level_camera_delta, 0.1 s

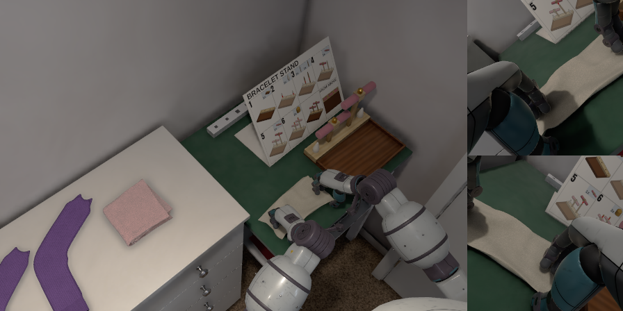R 315 1339 717, -4 100 5, -66 -6 75, 42, tips 21 27 153, 30 89 154, 6 89 154. L 169 1340 591, -4 100 5, 51 6 -86, 42, tips 21 -27 153, 30 -89 155, 6 -89 155. Base. Camera 1364, 0 83 55, 100 0 0

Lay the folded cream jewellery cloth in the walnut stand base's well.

R500506500500500500499t500500500i500500500m500500500 L500505500500500500501t500501500i500500500m500500500
